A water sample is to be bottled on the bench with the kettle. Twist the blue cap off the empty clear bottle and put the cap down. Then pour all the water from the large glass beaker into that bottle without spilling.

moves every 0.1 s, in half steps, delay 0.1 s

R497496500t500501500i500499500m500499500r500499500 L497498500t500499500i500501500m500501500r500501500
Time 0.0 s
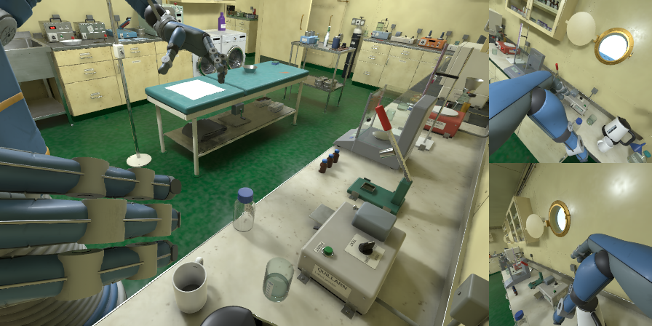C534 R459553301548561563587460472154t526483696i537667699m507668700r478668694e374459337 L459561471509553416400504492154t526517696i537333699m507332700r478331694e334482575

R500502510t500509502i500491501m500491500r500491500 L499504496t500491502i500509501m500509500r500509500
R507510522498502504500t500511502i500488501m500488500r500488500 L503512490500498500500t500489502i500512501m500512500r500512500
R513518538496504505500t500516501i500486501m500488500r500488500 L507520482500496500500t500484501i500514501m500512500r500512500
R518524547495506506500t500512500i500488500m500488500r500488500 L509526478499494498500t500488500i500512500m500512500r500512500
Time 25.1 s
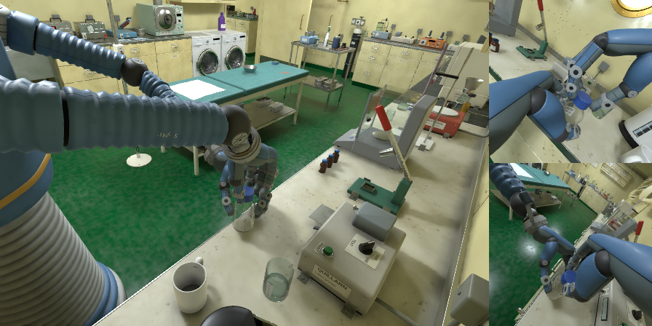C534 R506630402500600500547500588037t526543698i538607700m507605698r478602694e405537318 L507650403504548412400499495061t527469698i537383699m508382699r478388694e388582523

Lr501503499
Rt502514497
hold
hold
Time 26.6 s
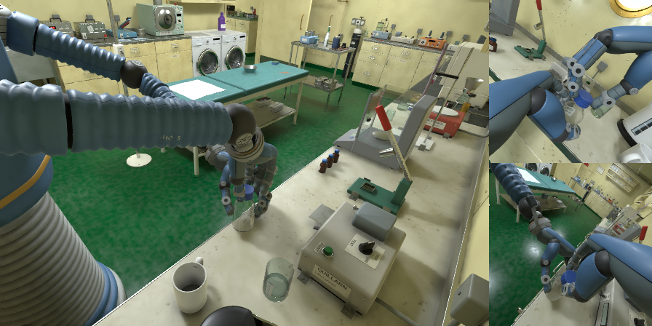C534 R506627403500600500546500589037t527543698i537607700m507605699r478602694e405535318 L506650404504547412400500495062t527470698i537382700m507381700r479387693e388583523

R508454474500520500500 Lt500502500i500497500m500497500r500497500
R514472452500532500500 L497494502t499502500i500496500m500496500r500495500
R519492438500542500500 L498492507t499507500i500492500m500492500r500488500
R519516428500548500500 L497488520t499515500i500485500m500485500r500482500
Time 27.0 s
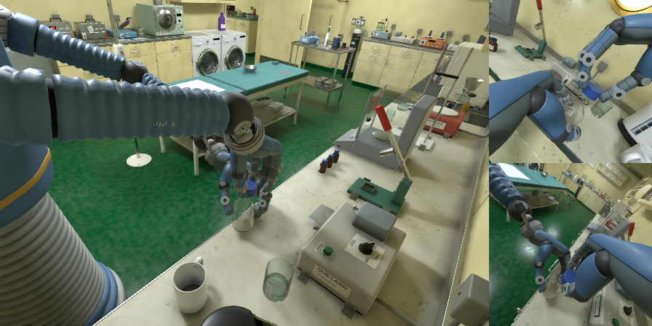C534 R509622397500600500559500581037t527543698i537607700m507605699r478602694e403529313 L506650404504547412400500495071t527474698i537378700m507376700r478381693e388583524

R517530430500548500500 L496484538t500517500i500483500m500484500r500481501
R513544438502548499500t502513497 L498474567503498500500t500512500r500485500
R509558446499548498500e503492510 L499464591507494502500
R502582459499548498500 L500454610512488503500
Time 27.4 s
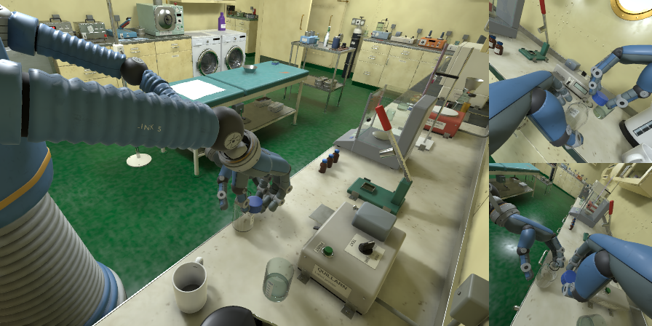C534 R512630386499600501579500561037t527543698i537607700m507605699r478602694e401523309 L506648413506548413400500493103t526490698i537361700m507361700r478360694e386579531

R495602474497546500500 L501448617516484505500
R490612490497536500500 L501448614521482504500
R487612502496524498500 L503452610522482506500
R489596508498512497500e523552560 L505452606525482506500e518346504
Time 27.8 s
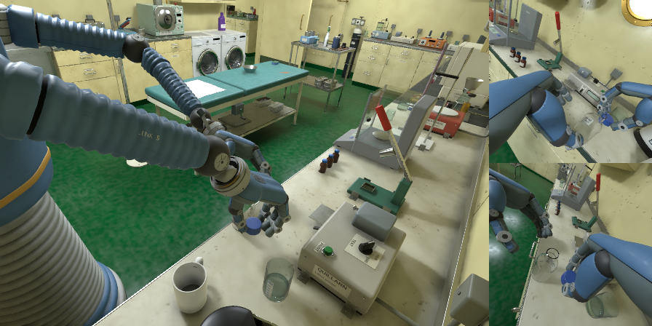C534 R512647382499600501591501541037t527543698i537607700m507605699r478602694e403522317 L507641432515556418402499482104t526491698i537361700m507360700r478359694e388555542

R489580508 L506452608526480508500
R491560504 L505450614527478510500
R491542504 L505448616529478508500
R492524503 L505448619528478507500
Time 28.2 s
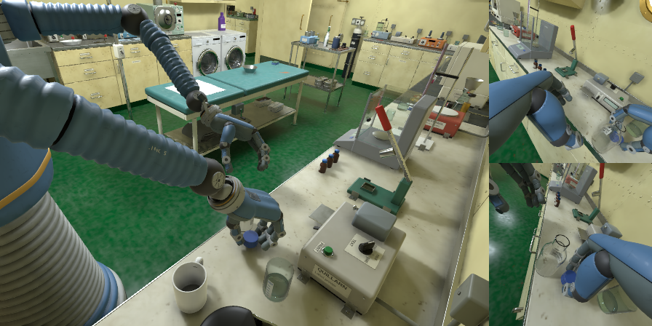C534 R511659383499600501592500539037t527543698i537607700m507605699r478602694e405527322 L508634450523567429405498468104t526491698i537361700m507360700r478359694e388529543

L506448618525480506500
L507456605522484506500
R494500502 L507464582516490505500
L504476552511494504500
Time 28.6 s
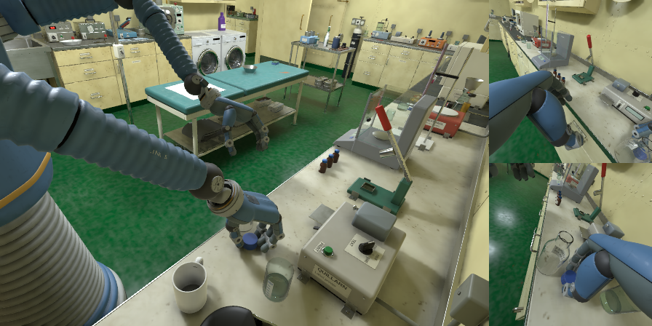C534 R511661383500600501592500539037t527543698i537607700m507605699r478602694e405527323 L510628469528575440409500458104t526491698i537361700m507360700r478359694e386510539

hold
L499492508
hold
L499496498503500500500
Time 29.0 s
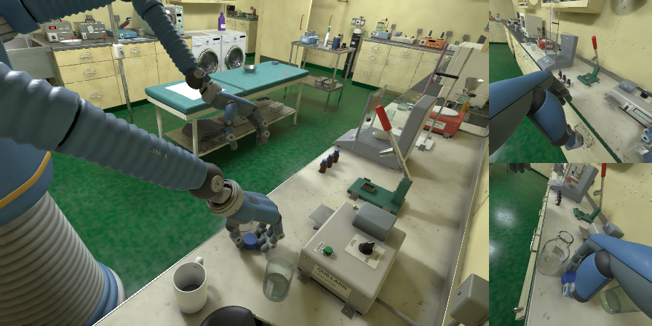C534 R511661383500600501592500539037t527543698i537607700m507604699r478602694e405527324 L510626473528576441410500457104t526491698i537361700m507360700r478359694e386507537

hold
L497496500
R493496500
hold
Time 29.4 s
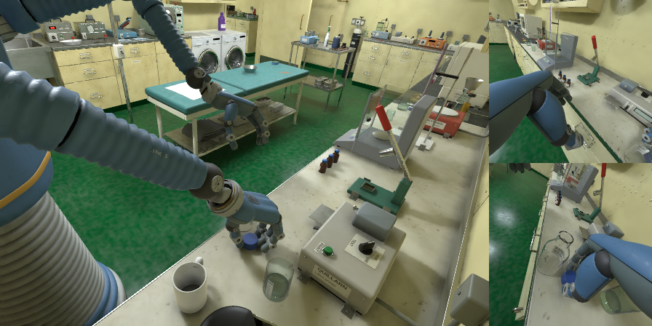C534 R511661383500600501592500539038t527543698i537607700m507605699r478602694e405527324 L510626473528577442410500457104t526491698i537361700m507360700r478359694e386506537

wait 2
Rt501512497i499490497
Rt500505499i500496499m500499500
R494498502t500499500i500501500m500501500
Rt500498500i500502500m500502500r500502500
Rt500497500i500503500m500504500r500504500
Rt500496500i500504500m500504500r500505500
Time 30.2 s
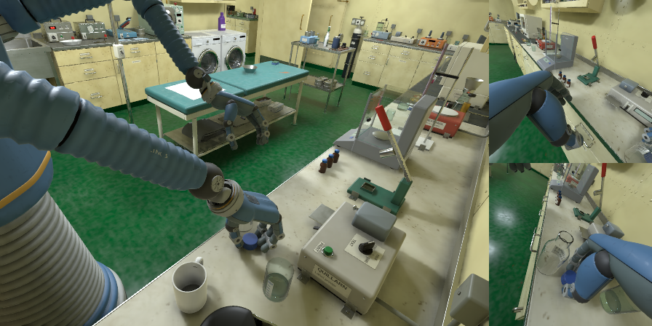C534 R511661383500600500592500539042t527540698i537610700m507607699r478603694e405527324 L510626473528577442410500457104t526491698i537361700m507360700r478359694e386506537

Rt500490500i500509500m500511500r500514500
Rt500483500i500516500m500518501r500514500
Rt500478500i500522500m500519501r500521500
Rt500479500i500521500m500521501r500525500
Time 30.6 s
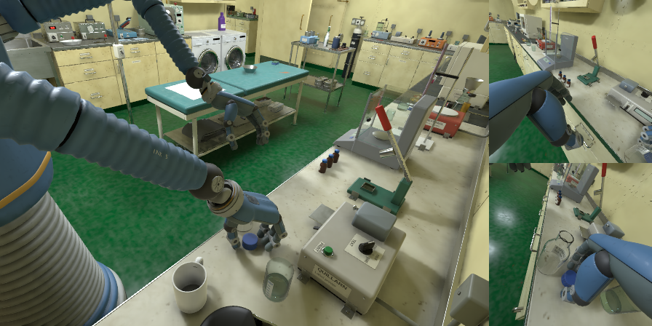C534 R511661383500600501592500539076t527523698i537626700m507625700r478620694e405527324 L510626473528577442410500457104t526491698i537361700m507360700r478359694e386506537

Rm500515500r500518500
Rr500511500
hold
hold
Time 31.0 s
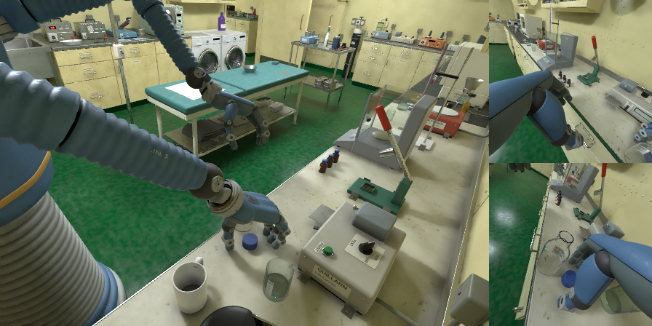C534 R511661383500600501592500539104t527510698i537640700m507639700r478640694e405527324 L510626473528577442410500457104t526491698i537361700m507360700r478359694e386506537

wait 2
R494494502
R494484502
R494470502
R492452499
R486438498
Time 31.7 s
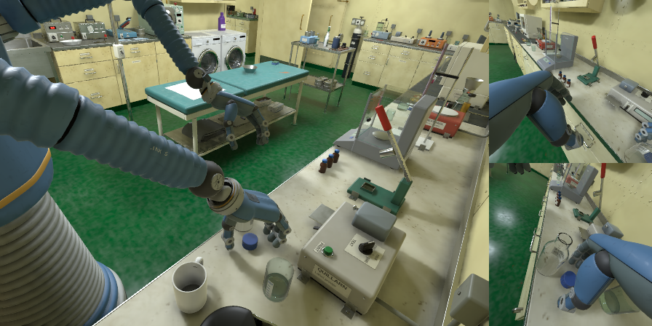C534 R511658383500600501592500539104t527510698i537640700m507639700r478640694e405524323 L510626473528577442410500457104t526491698i537361700m507360700r478359694e386506537

R479444498502504499500
R478454497503510498500
R472476503506516498500e501450564
R471484504506518498500e501442607
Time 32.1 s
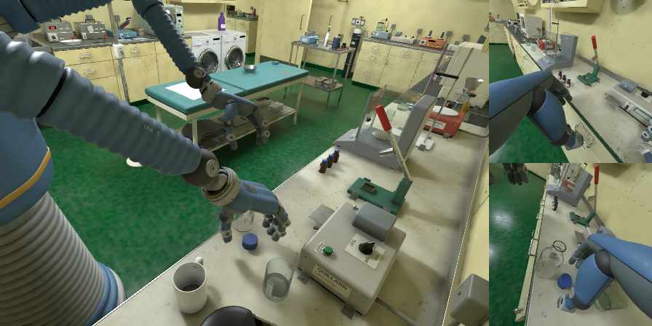C534 R509650382501600503594498535104t527510698i537640700m507639700r478640694e403512327 L510626473528577442410500457104t526491698i537361700m507360700r478359694e386506537

R470486500506518498500e496442638
R475484494503518498500e491458657
R478482491502518496500e489480641
R482486493502518496500e489498611
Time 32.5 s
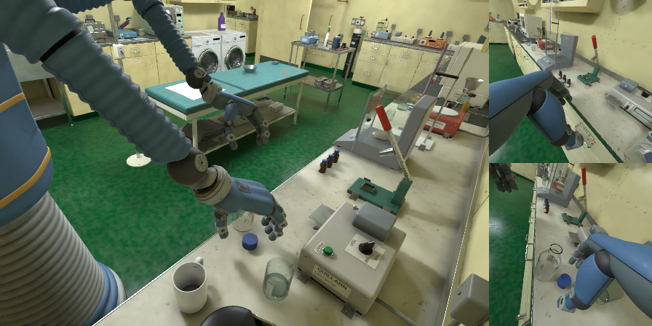C534 R507647381505600508597494525104t527510698i537640700m507639700r478640694e400500356 L510626473527577442410500457104t526491698i537361700m507360700r478359694e386506537

R482490493503520498500e491506574
R480492490505522496500
R478488487509528496500
R475480484512536493500e481504572
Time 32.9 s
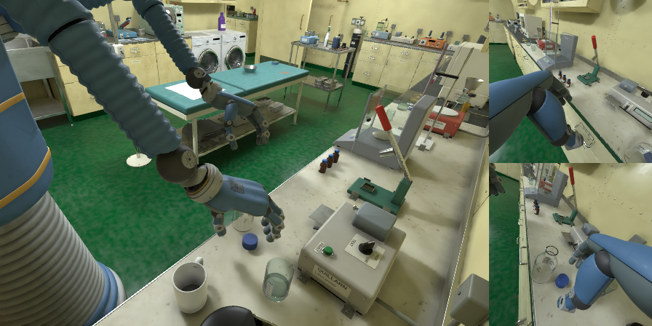C534 R505645380509599511599490512104t527510698i537640700m507639700r478640694e397498372 L510627473527577442410500457104t526491698i537361700m507360700r478359694e386506536

R474478482514542492500e483502558 L497496500
R474478479514544492500e485500544
R476484475516544491500e490502527
R481484472516544491500e493502520
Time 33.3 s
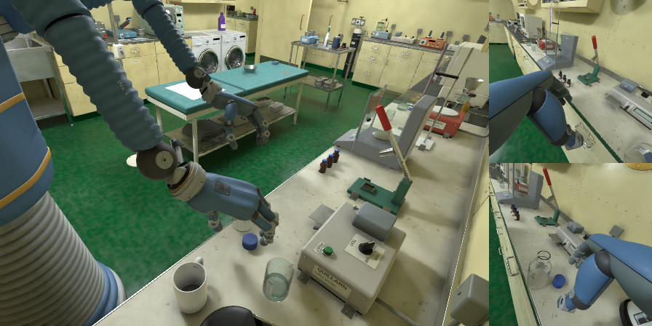C534 R502641377518597517598484486104t527510698i537640700m507639700r478640694e392496384 L510626473528577442410500457104t526491698i537361700m507360700r478359694e386506536

R486486471516544491500e495502514 L498496497
R486486471517542492500e499504508
R488486471517542492500e499504506
R490486470518542491500e502508503
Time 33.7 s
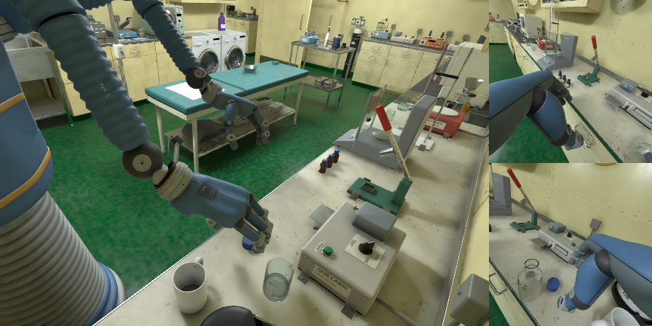C534 R501638372529594520590481460104t527510698i537640700m507639700r478640694e390495387 L510626473528577442410500457104t526491698i537361700m507360700r478359694e386506536

R493486468517544490500e504510502
R495488466517544490500e506510498
R496490465517544490500e508512494
R500490463518544491500e512514489
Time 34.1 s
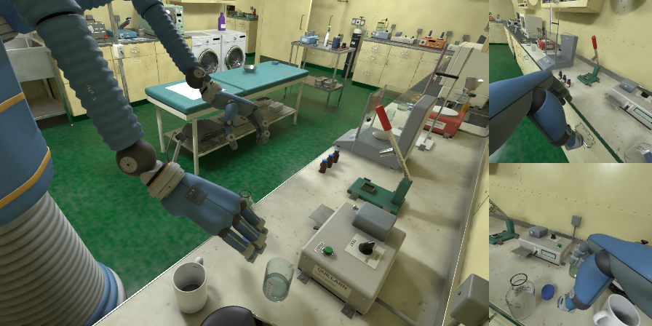C534 R501636367540589520575480437104t527510698i537640700m507639700r478640694e389494388 L510626473528577442410500457104t526491698i537361700m507360700r478359694e386506536

R503490460518542491500e514514485
R504490459518542491500e518514477
R506492458517542490500e522516466
R508492457517544490500e526514451
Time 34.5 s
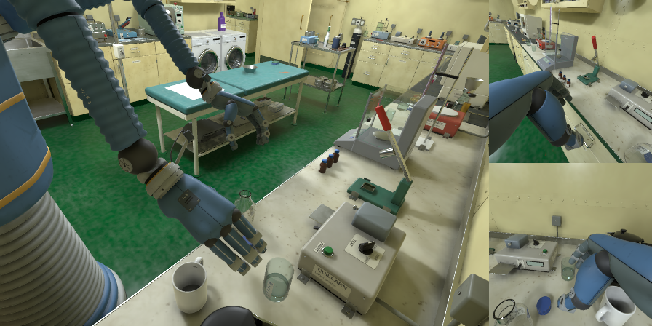C534 R503634361550584518556484418104t527510698i537640700m507639700r478640694e390493384 L510626473528577442410500457104t526491698i537361700m507360700r478359694e386506536

R511492454517544490500e530516437
R512492453517544490500e534518419
R514496452517542490500e535526421
R517498452517542490500
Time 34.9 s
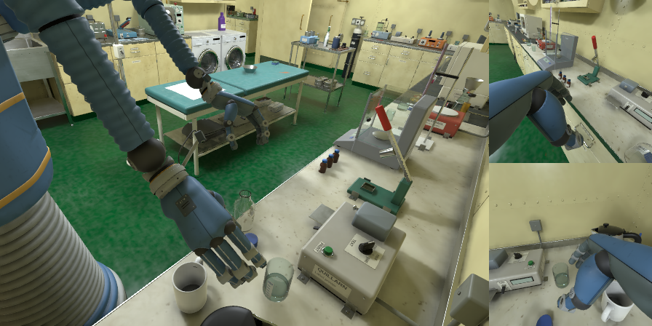C534 R505633353560579511531490406104t527510698i537640700m507639700r478640694e394494373 L510626473528577442410500457104t526491698i537361700m507360700r478359694e386506536

R520502457517540490500
R521504464516538491500
R519508476514530492500
R515508484509520496500
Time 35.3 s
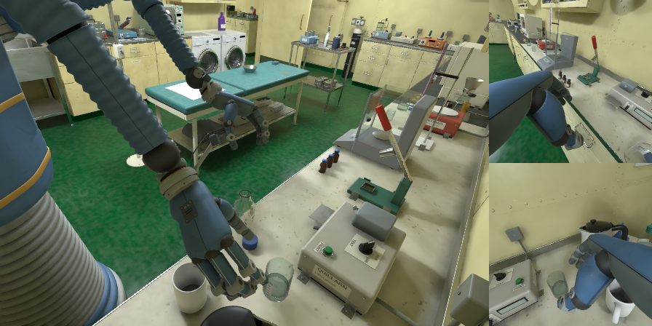C534 R510634346566575504508498400104t527510698i537640700m507640700r478640694e398498368 L510626473528577442410500457104t526491698i537361700m507360700r478359694e386506536

R508506491505510496500
hold
hold
hold
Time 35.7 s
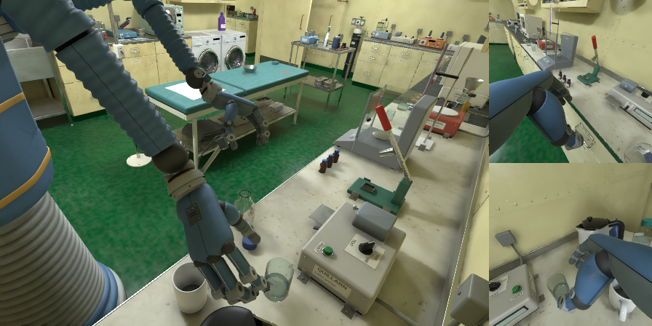C534 R511635345567574502504500400104t527510698i537640700m507639700r478640694e399500367 L510626473528577442410500457104t526491698i537361700m507360700r478359694e386506536

R496498498
Rt500504500i500499500m500498500r500499500
R503506498t500507500i500491500m500490500r500491500
R513516498i500489500m500490500r500490500
R527530500t500505500i500496500m500495500r500495500
